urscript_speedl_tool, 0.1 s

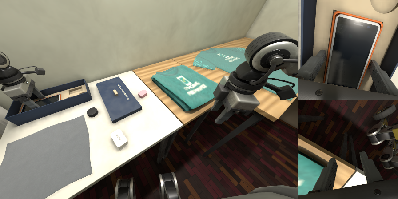R 239 286 206, 0 100 0, -20 0 -98, 45. L -513 347 314, 0 100 0, 52 1 -86, 83. Base. Head -6 46. Camera 381, 0 72 70, 100 0 0

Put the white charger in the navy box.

speedl(in_tool([0.000, 0.000, 0.000, 0.00, 0.00, 0.00]), a=5) # right
rq_move(152) # right
speedl(in_tool([0.002, 0.000, -0.030, 0.00, 0.00, 0.00]), a=5) # left
rq_move(44) # left
set_base([0.000, 0.000, 0.00])
set_head([0.00, 0.00])
